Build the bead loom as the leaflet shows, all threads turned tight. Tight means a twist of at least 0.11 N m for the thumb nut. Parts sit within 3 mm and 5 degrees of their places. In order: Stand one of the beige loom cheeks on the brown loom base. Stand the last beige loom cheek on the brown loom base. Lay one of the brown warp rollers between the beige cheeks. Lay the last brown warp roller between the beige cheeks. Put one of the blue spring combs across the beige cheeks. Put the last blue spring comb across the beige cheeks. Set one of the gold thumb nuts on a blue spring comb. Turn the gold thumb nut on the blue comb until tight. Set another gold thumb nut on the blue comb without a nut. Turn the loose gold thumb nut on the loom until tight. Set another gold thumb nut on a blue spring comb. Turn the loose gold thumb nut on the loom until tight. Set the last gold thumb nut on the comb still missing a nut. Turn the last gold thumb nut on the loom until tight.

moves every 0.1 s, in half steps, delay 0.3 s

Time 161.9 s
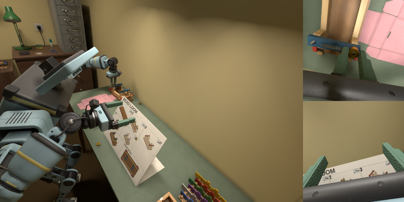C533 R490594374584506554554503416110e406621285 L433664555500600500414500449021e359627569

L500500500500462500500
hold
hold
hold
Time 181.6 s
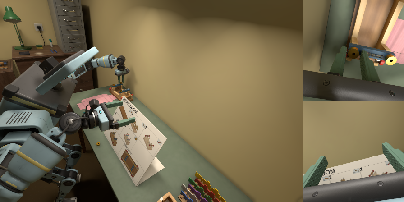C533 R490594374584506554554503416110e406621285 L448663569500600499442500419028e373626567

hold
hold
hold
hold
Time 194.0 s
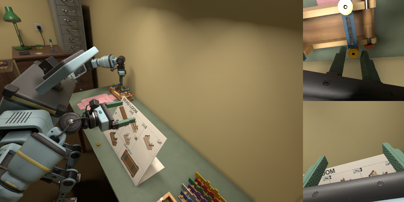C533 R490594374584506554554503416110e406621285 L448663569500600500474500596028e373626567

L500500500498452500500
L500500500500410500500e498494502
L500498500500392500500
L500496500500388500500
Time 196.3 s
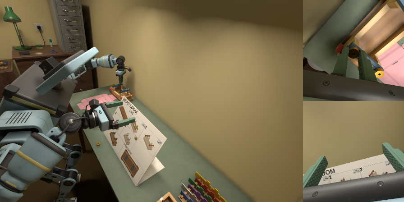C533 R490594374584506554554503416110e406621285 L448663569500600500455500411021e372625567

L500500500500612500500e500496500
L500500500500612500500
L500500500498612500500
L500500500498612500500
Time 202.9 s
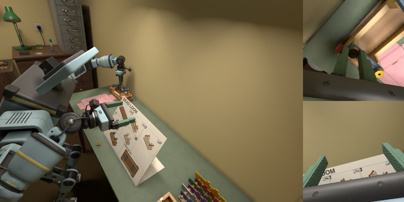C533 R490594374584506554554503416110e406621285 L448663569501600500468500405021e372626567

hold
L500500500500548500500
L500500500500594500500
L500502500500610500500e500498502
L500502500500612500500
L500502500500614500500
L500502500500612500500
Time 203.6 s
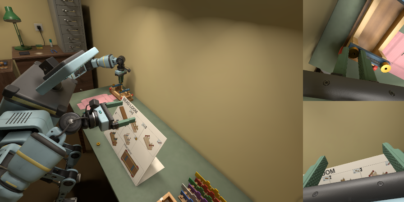C533 R490594374584506554554503416110e406621285 L448663569500600500430500429021e373626567

L500502500500612500500e498498502
L500502500500612498500
L500502500498612498500
L500502500500612500500
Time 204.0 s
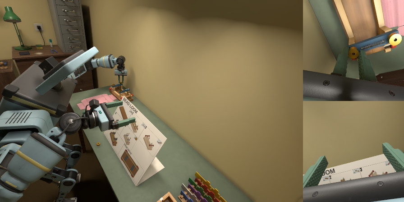C533 R490594374584506554554503416110e406621285 L448663569500600500400500506021e373626567

L500502500500614500500
L500502500500606500510e500496502
L500502500500564500508
L500500500500522498500
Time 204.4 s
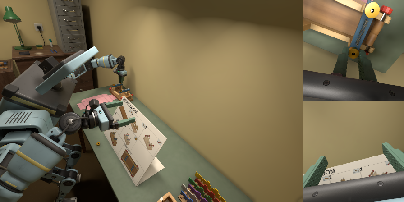C533 R490594374584506554554503416110e406621285 L448663569500600500439500580021e373626567

L500500500
L500498500500492500500
L500498500500452500500
L500498500500410500500
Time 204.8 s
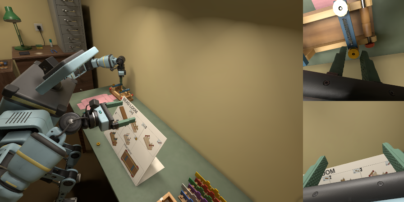C533 R490594374584506554554503416110e406621285 L448664569501600500475500597029e372626567

L500500500498392502500
L500498500498388500500
Re500502500 L502498500500388500500e498494500
L500500500500386500500
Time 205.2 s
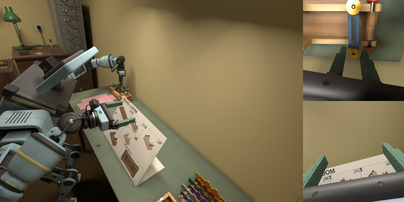C533 R490594374584506554554503416110e405621285 L447663569500600500435500576029e373626567

L500498500500388500500
L500500500500388502500
L500502500500388502500
L500502500500386500500e498496502
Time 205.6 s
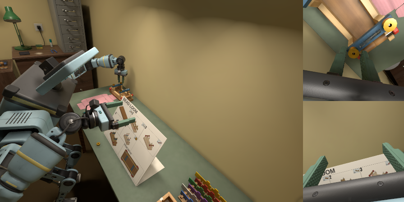C533 R490594374584506554554503416110e406621285 L448663569501600500400501501029e372626567

L500500500500386500500
L500500500500396500485
L500502500500436500500
L500502500500478500500
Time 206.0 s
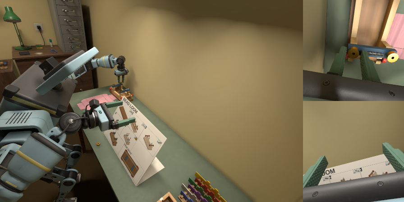C533 R490593374584506554554503416110e405621284 L448663569500600500434500425029e373625567

hold
L500502500500500500500
L500502500500500500490
hold
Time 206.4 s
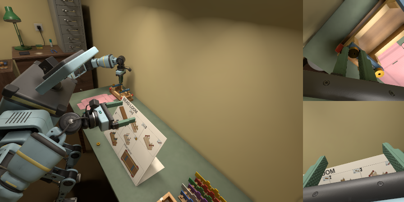C533 R490594374584506554554503416110e405621285 L448663569500600500468500405021e373626567

hold
L500502500500548500500
Re500502500 L500502500500596500500e498496500
L500502500500612500500
L500502500500612500500
L500502500500612500500
L500502500500612500500
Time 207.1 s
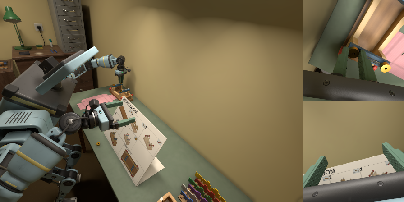C533 R490594374584507555554503416110e406621285 L448663569500600500429500429021e373625567

L500502500500612498500e498500502
L500502500500612498500
L500502500500614500500
L500502500500614500500
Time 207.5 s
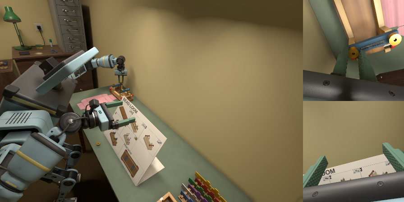C533 R490593374584506554554503416110e406621285 L448663569500600500400500506021e373626567

Re500500500 L500502500500612500500e500496500
L500502500500604500500
L500502500498564500500
L500502500498522500500
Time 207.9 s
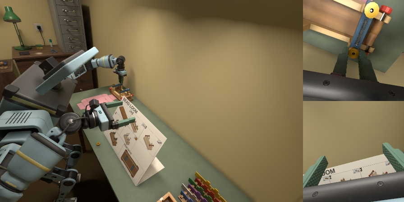C533 R490594374584506554554503416110e406621285 L447663569500600500440500580021e373626567

hold
hold
L500502500500500500510
L500502500500500500507
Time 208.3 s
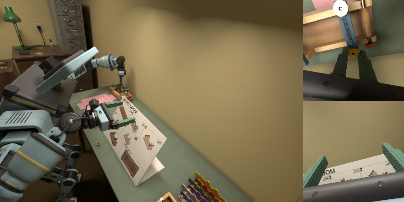C533 R490594374584506554554503416110e406621285 L448663569500600500475500597021e373626567

hold
hold
L500498500500474500500
L500498500500428500500
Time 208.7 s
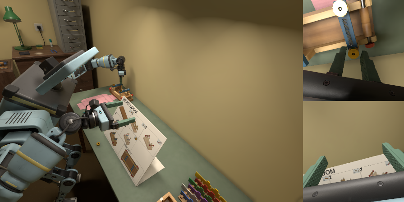C533 R490594374584506554554503416110e406621285 L447664569500600500475500597028e373626567

L502498500500398500500
Re500500500 L502498500500390500500e498494500
L500498500500388500500
L498498500500386500500
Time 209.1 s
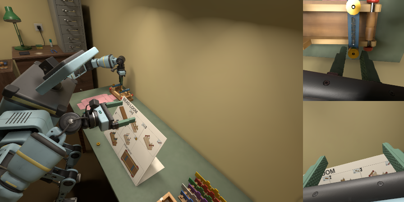C533 R490594374584506554554503416110e406621285 L448663569500600500435500576028e373626567

L500500500500388500500
L500500500500388500500
Re500500500 L500500500500388500500e498496500
L500500500500388500500
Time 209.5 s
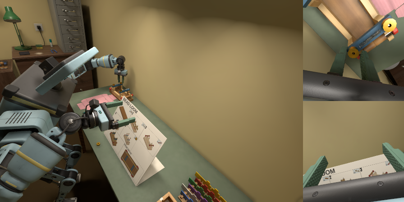C533 R490593374584506554554503416110e406621285 L448663569500600500400500501028e373626567

L500502500500386500500
L500502500500388500500
L500500500500414500485
L500500500500458500500
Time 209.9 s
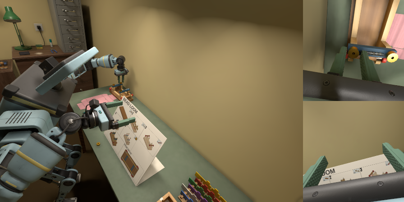C533 R490594374584506554554503416110e406621285 L448663569500600500434500425028e373626567

hold
hold
hold
hold
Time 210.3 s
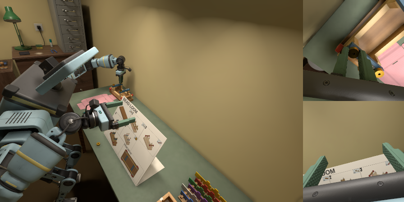C533 R490594374584506554554503416110e406621285 L448663569500600500468500405021e373626567

Re500500500 L500502500500548500490e498494500
L500502500500596500500
L500502500500610500500
L500502500500612500500
L500502500500614500500
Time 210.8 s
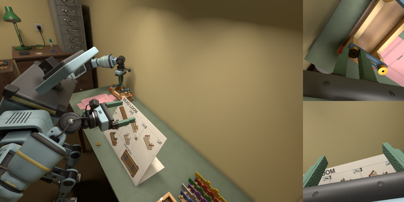C533 R490593374584506554554503416110e406621285 L448663569500600500437500422021e372625567

Re500502500 L500502500500608500500e500496500
L500502500500580500500
L500502500500552500500
L500502500500540500500
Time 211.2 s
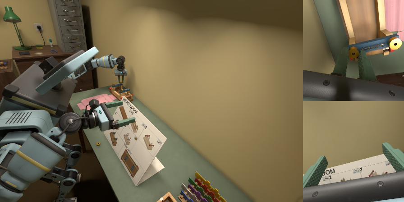C533 R490594374584506555554503416110e406621285 L448663569500600500400500495021e373625567

L500502500500538500500
L500502500500538500500
L500502500500538500500
L500500500500500500500
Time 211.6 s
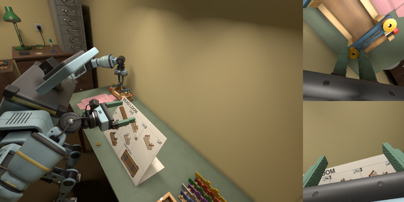C533 R490593374584506554554503416110e406621285 L448663569500600500404500529021e373626567

hold
hold
hold
hold
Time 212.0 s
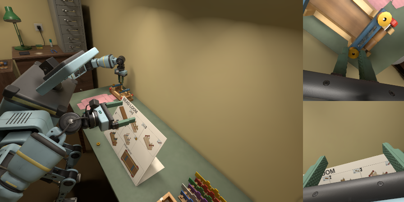C533 R490594374584506554554503416110e406621285 L448663569500600500407500536021e373626567

L500500500500502500500
L500502502500514500500
L500504502500530500500
L500504502500534500500
L500504502500532500500
L500504502500520500500
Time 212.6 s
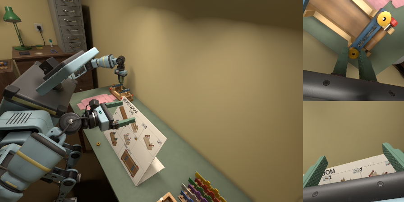C533 R490594374584506554554503416110e406621285 L448663569500600500410500543021e373626567

hold
hold
L500504500500502500511
hold
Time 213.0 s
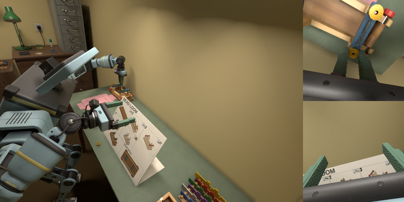C533 R490594374584506554554503416110e406621285 L448663569500600500419501558021e373626567

hold
hold
hold
hold
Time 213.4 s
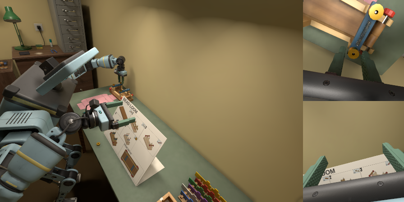C533 R490594374584506554554503416110e406621285 L448664569500600500419501559032e373626567

L500474498
L500450490500498500512
L498454458496492498500
L496472424490484496500
L495486404486480495500e490492500
L495494394486480495500
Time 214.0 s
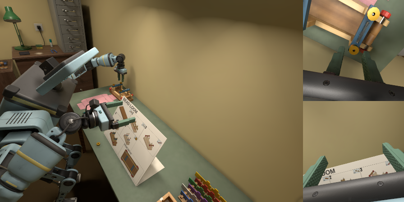C533 R490593374584506554554503416110e406621285 L448657567501600499418501558042e373625567

L493496390486478495500
L495498390484478495500
L495502392482480497500
L495502390482480499500
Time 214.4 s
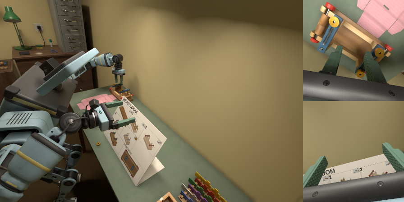C533 R490594374584506554554503416110e406622285 L446654545505599490411509545044e372623567

L495504390484478499500
L493506390484478497500e516496495
L493506390482480497500e520494493
L495506390482480499500e528492491
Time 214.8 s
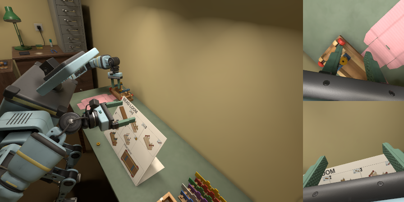C533 R490593374584506554554503416110e406622285 L445655518510597479405516526044e375624566

L495508392482480501500
L495508392480482501500
L495510392480482501500
L495510390482480501500
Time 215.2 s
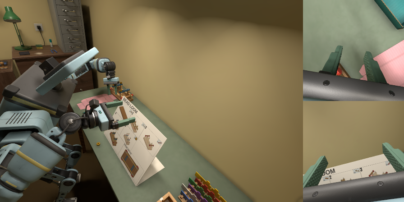C533 R490593374584506554554503416110e406621285 L443656494515594469402519508044e381623564

L495510390482480501500e553496473
L495512392480482501500e555494469
L495514394480482503500e558496465
L495514394480482503500
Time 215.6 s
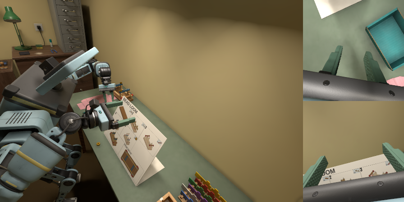C533 R490594374584507554554503416110e406621285 L441659470520589459402518491044e392623559

L493516392482482503500
L493518394480482503500
L495520394480482505500
L495520396480482505500
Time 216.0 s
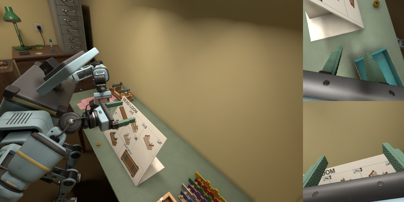C533 R490593374584507554554503416110e406621285 L440662447524583450404513476044e407623548

L495520398480484505500e558524425
L495520404482486505500e552528423
L497514428486488503500e537530440
L496510456490492502500e520522463
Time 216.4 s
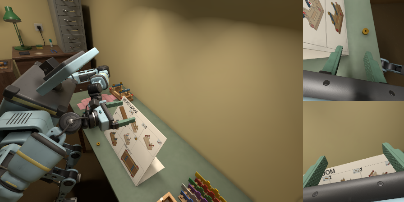C533 R490593374584506554554503416110e406621285 L438666424528576441407505463044e421627533

L499504480
hold
hold
hold
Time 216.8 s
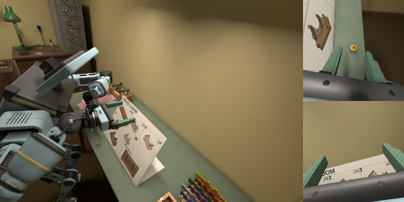C533 R490593374584506554554503416110e406621285 L437669412530572438410500457044e427632523

hold
L502514494
L503530486
L507550476
L509566470
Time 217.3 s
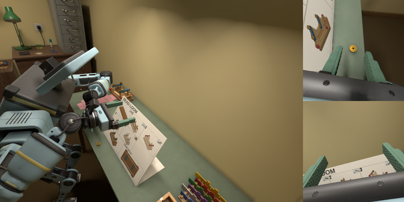C533 R490593374584506554554503416110e406621285 L438670412530572438410500457044e427633523

L510564467498500500500e509546470
L511554471e507532472
L509538480e503528478
L505522486e501520484
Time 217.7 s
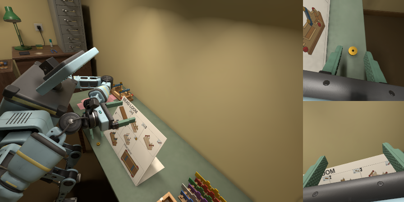C533 R490594374584507554554503416110e406621285 L440682406530572437410500457044e429642517

L504510494e502506492
hold
hold
hold
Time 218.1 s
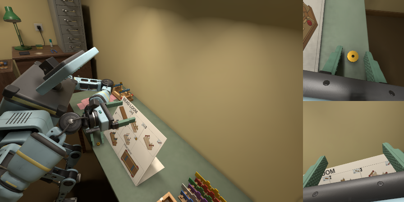C533 R490594374584506554554503416110e406621285 L441688402530572437410500457044e430646514

L500500500500500500470
hold
hold
hold
hold
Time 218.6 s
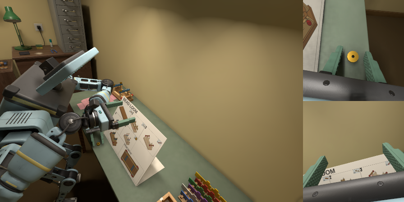C533 R490594374584506554554503416110e406621285 L441688402530572437410500457028e430646514

hold
L500500500500500500490
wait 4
L500476502500498500500
L498450510502496502500
L496440540504486506500
L493438570506476510500e486444545
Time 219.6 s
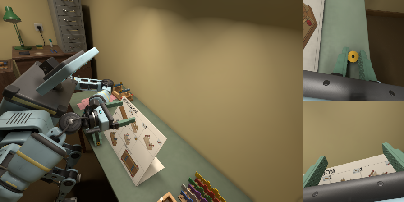C533 R490594374584506554554503416110e406621285 L441686402530572437410500457021e430645514

L490438591509470512500e479438555
L489440597509466512500e473442555
L491444599509464512500e465444562
L495446600509464512500e459446560
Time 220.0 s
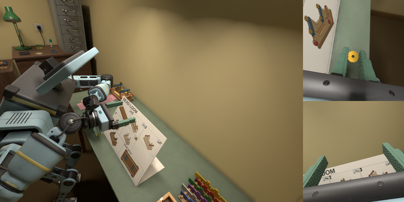C533 R490594374584506555554503416110e406622285 L440673416535576446418497443021e427633522

L497450602508464510500e453450560
Re500500500 L499454604508462510500e449458559
L503456608508458508500e443460559
L507462612508458506500e439472557
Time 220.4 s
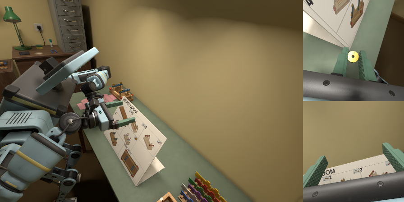C533 R490594374584506555554503416110e406622285 L438661438542582461437495423021e418622536

L512466614508458504500e435478557
L514470615506456504500e434484549
L518474615506454502500e436490545
L520480615506454500500e440496537
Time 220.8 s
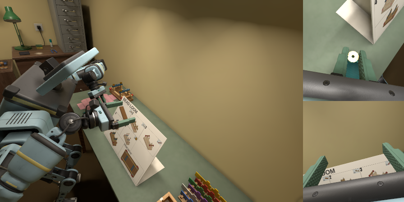C533 R490593374584506555554503416110e406622285 L440652462548586480464498407021e405616549

L522484615506454498500e442502535
L526488617506454496500e446510533
L530492615506454492500e453514526
L531500613506456490500e457512520
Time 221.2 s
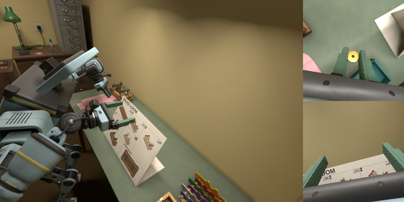C533 R490594374584506555554503416110e406622285 L444647487551586500498501400021e391615558

L535506610506458490500
L539512608505458488500
L541518606505458486500
L545522604505458484500
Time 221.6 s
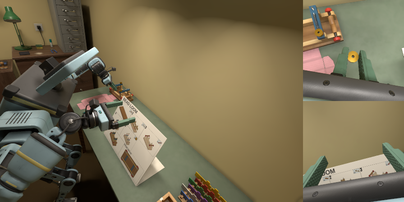C533 R490593374584506554554503416110e406621285 L451647512553582521531504405021e381618563

L545526600505462484500
L540530590505466484500
L527536559503478488500e496514504
L513538523
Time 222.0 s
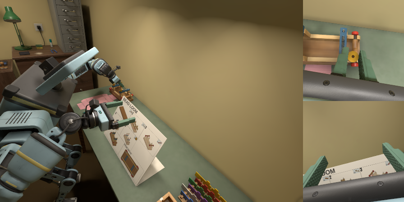C533 R490594374584506554554503416110e406621285 L460651534552575540559502419021e377624565

L504522504502498498500
hold
hold
L500502500
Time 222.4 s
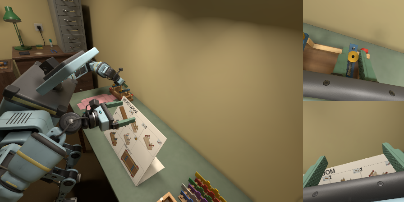C533 R490594374584506554554503416110e406621285 L464658543552572546567499426021e376626566

hold
L500500500
L502500500
L508500506
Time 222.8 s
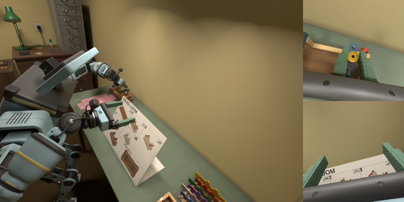C533 R490594374584506554554503416110e406621285 L464658542552572546567500426021e376627566

L515500511500502500500
L523500517
L527502521500502500500
L519508515
L508512506
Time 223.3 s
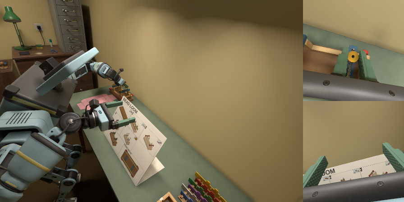C533 R490594374584506554554503416110e406621285 L466658544552572546566500425021e377627566

L502516500
L500516500
L500514500
L500510500
